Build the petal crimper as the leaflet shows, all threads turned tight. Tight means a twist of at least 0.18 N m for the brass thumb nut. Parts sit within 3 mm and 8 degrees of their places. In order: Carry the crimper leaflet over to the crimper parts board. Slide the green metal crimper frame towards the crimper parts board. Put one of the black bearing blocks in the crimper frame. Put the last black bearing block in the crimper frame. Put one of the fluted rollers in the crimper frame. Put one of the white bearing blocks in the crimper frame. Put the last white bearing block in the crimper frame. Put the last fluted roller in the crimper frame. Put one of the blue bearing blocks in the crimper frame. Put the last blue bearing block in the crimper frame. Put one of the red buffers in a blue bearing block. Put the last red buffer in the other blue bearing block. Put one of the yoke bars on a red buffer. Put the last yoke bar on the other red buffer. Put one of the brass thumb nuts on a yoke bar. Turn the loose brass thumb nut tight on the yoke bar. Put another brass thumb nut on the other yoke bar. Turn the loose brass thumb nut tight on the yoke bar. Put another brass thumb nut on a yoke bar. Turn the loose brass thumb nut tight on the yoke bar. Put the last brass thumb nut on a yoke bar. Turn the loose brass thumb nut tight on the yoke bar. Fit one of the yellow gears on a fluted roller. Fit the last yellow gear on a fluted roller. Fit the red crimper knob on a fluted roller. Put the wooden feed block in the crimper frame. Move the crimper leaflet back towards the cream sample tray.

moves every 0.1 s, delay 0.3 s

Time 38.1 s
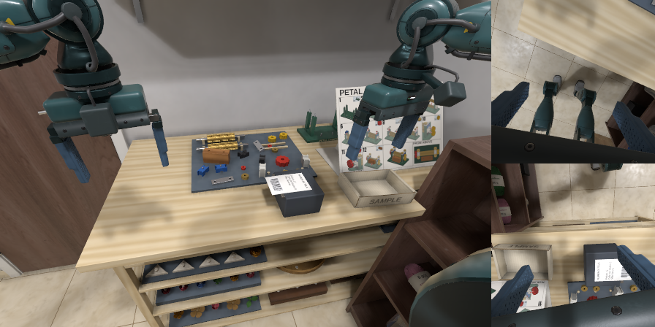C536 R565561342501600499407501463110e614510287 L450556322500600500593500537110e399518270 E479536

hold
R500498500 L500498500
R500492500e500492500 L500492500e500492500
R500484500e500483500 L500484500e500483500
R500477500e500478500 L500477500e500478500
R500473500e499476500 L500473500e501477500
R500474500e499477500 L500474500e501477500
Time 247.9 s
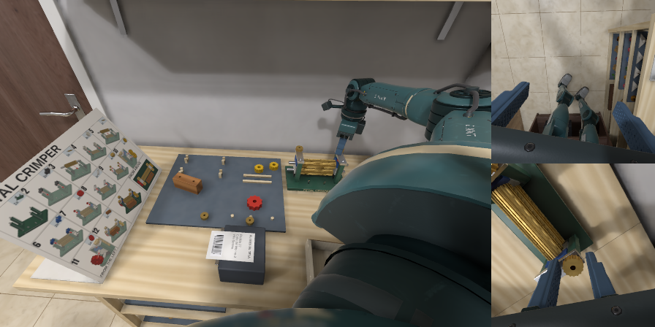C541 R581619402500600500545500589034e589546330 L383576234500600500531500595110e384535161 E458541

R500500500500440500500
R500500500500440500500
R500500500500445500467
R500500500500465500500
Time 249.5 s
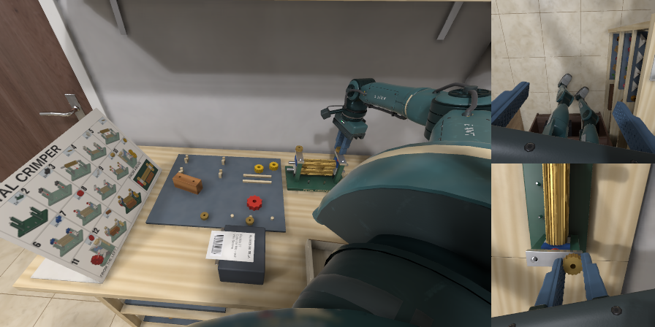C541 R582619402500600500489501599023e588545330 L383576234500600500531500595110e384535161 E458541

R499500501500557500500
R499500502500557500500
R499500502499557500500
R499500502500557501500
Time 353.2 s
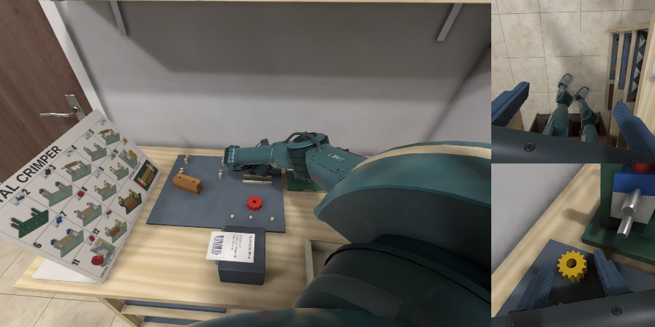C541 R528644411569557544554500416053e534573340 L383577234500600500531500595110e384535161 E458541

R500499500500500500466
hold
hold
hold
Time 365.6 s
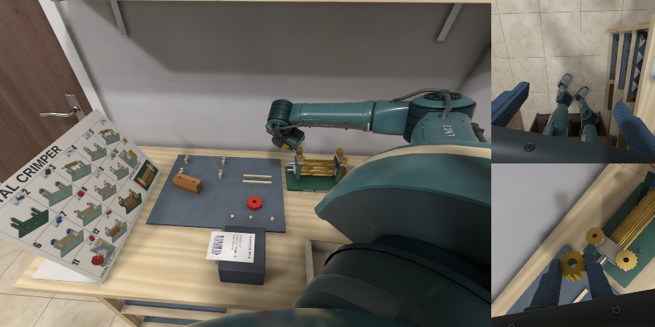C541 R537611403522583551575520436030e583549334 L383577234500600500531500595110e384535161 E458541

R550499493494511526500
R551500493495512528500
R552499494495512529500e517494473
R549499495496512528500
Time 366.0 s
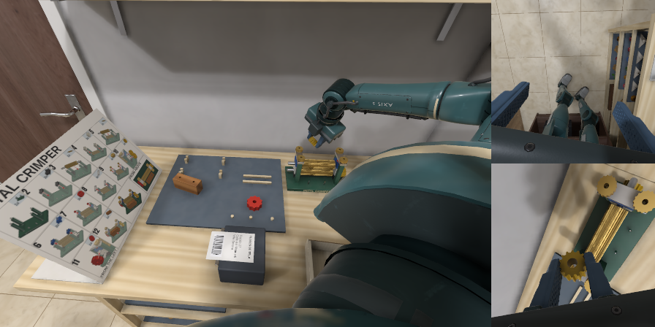C541 R559608400496592539553535423030e599536320 L383577234500600500531500595110e384535160 E458541

R543501495497510524500
R537506496497508519500
R530518497498506517500
R525530498500505515500
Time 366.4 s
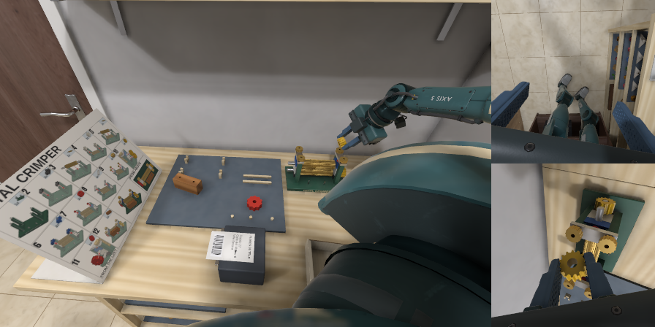C541 R579608397469588536525544414030e606532308 L383577234500600500531500595110e384535161 E458541

R519532499501505511500
R512528499500503507500
R507525499500502505500e486509522
R506524500500502504500e480505527
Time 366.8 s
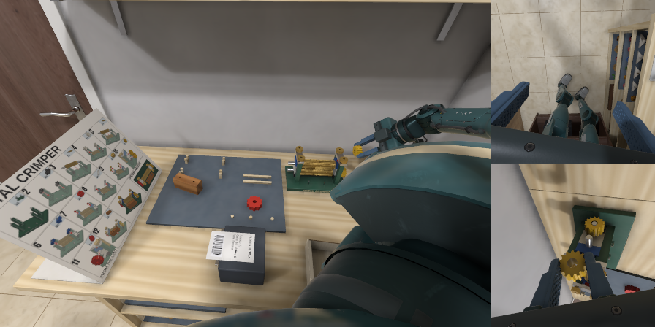C541 R593615396450578537504545411030e606539309 L383577234500600500531500595110e384535161 E458541

R502521501500501502500e480503524
R495515502e486504517
R494509501500501501500
hold
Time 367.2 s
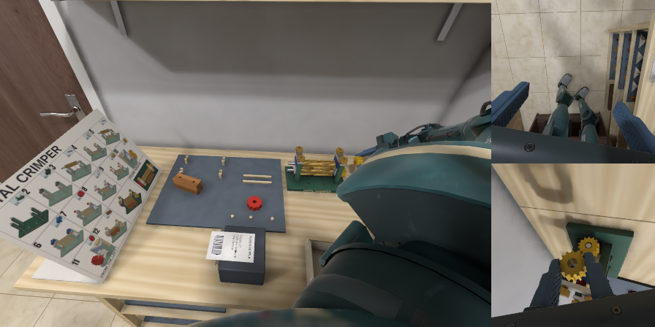C541 R597628395445573540496545411030e600543318 L383577234500600500531500595110e384535160 E458541

R500501499
hold
hold
R495501498
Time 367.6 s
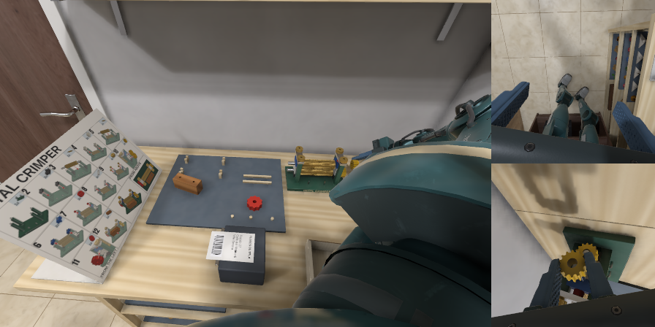C541 R596631396445573540495545411030e596544323 L383577234500600500531500595110e384535161 E458541

R489502497500501500500
R488502498
R490500500
R489500501e502496499
R486500501e501494500
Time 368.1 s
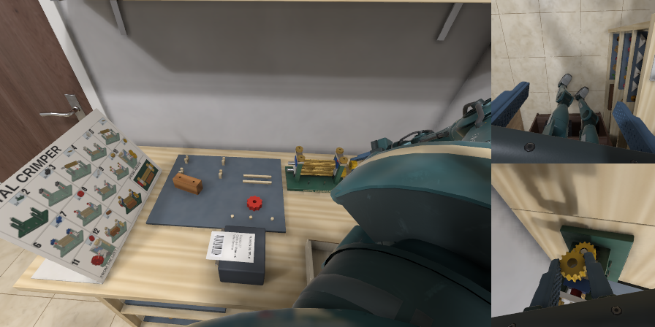C541 R594631395445573541494545411030e598544321 L383577234500600500531500595110e384535160 E458541

R482500501e501496501
R480500501e500498502
R479500501
hold
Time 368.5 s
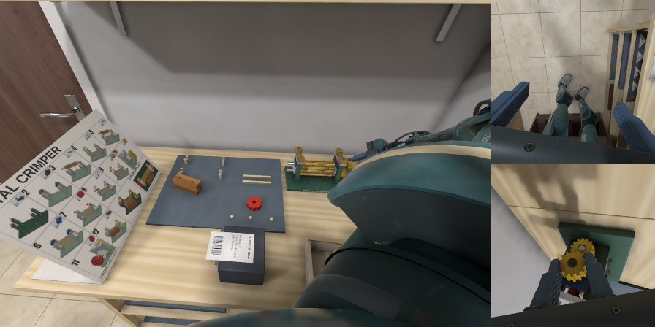C541 R591632395447574542493546411030e599542319 L383577234500600500531500595110e383536161 E458541

hold
R487499501499496504500
R495499501498496504500
R503499501498497503500
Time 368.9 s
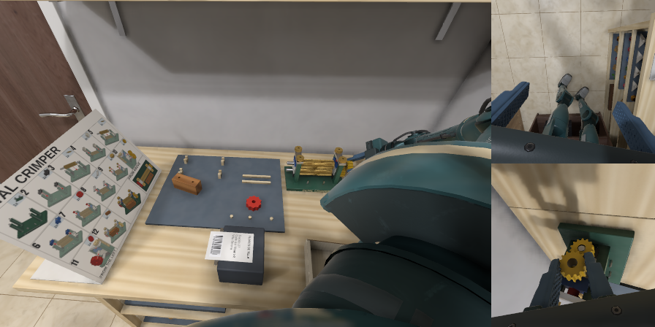C541 R590632395448574543493546411030e600541318 L383577234500600500531500595110e383535161 E458541

R508499500498498501500
R510500499498499500500
hold
R501501500500500500500
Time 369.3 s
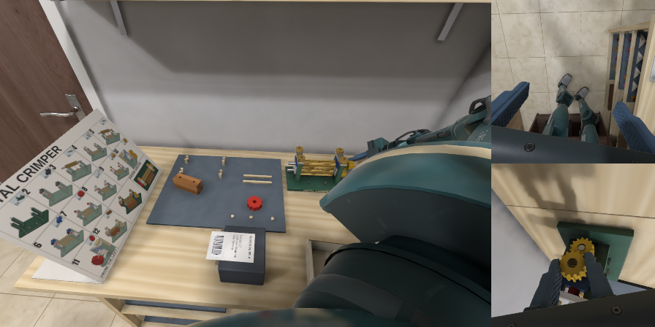C541 R591631395445574540494544410030e598543321 L383577234500600500531500595110e384535160 E458541

hold
hold
R497500500
R494500500
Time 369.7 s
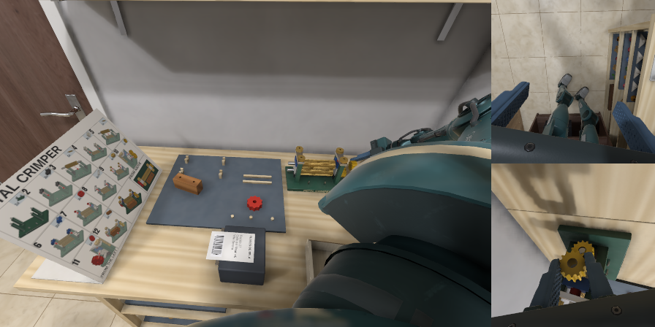C541 R594631395444574538495542409030e596544323 L383577234500600500531500595110e384535160 E458541

R493499500
R495499500
R495499500
R495500501
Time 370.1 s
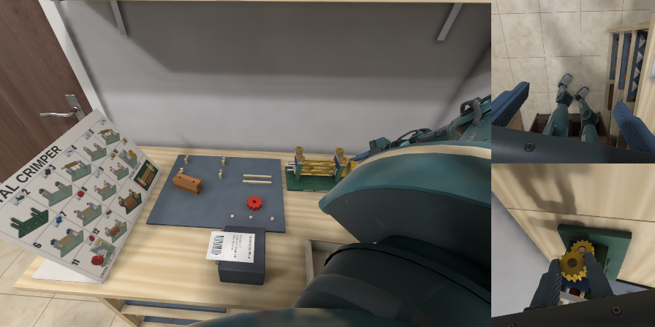C541 R593631395444574538495542410030e597543322 L383577234500600500531500595110e384535160 E458541

hold
hold
hold
R497500501
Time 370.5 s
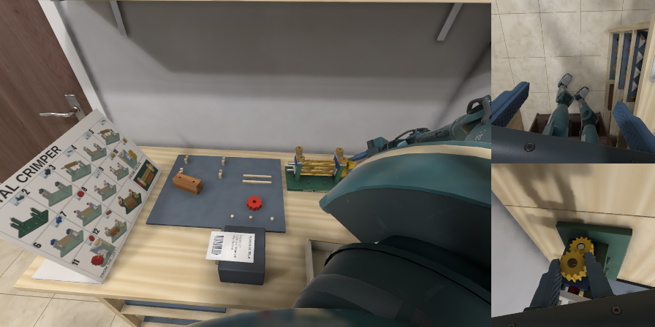C541 R591631395445574538495542410030e598542321 L383577234500600500531500595110e384535161 E458541

R499500501
R501500501
R503500501
R502500500
R498500500
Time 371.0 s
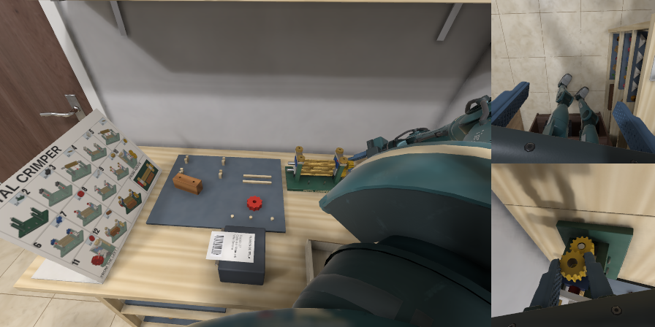C541 R591631395445574538495542410030e598543321 L383577234500600500531500595110e384535161 E458541

R495500500
R495500501
hold
hold
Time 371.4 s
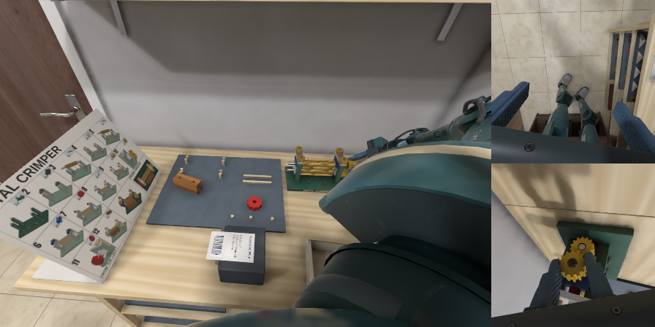C541 R591631395444574538495542410030e597543322 L383577234500600500531500595110e384535161 E458541

R499500500
hold
R499500500
R495500500
R491500500
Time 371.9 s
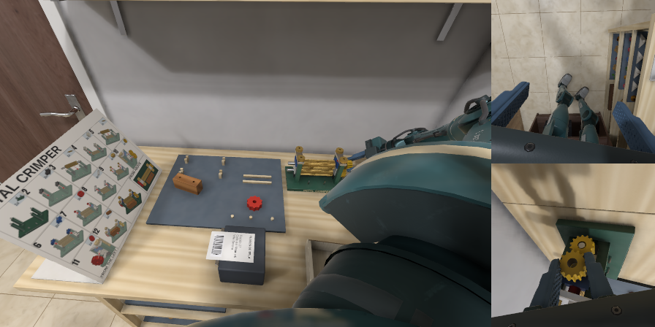C541 R590631395444574538495542410030e597543321 L383577234500600500531500595110e384535161 E458541

R491500500
R493500501
R497500500
R499500500
